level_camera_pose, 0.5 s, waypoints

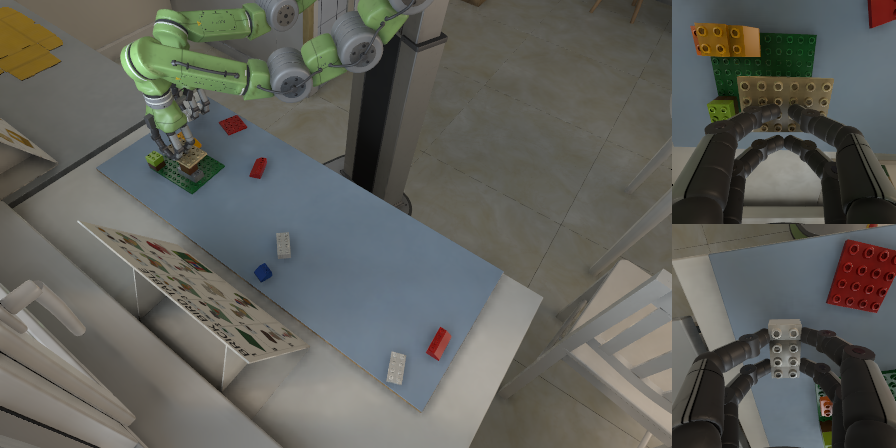R -375 860 1020, 0 100 0, 74 0 -68, 25, tips 18 -19 146, 18 22 146, -18 21 146, -18 -19 146. L -358 798 786, 2 100 -4, 83 -4 -55, 7, tips 18 11 146, 18 -12 146, -18 -6 144, -18 7 144. Base. Camera 919, 5 81 58, 100 -6 0
R406715505500600500574500432025t500500500i500500500m500500500r500500500 L411699446502600496583496445007t500500500i500500500m500500500r500500500 B500500500

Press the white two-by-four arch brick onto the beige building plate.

R406715505500600500574500432010t500529484i500457474m500458475r500540475 L411704447502600496583496445000t500494497i500509496m500504498r500496498
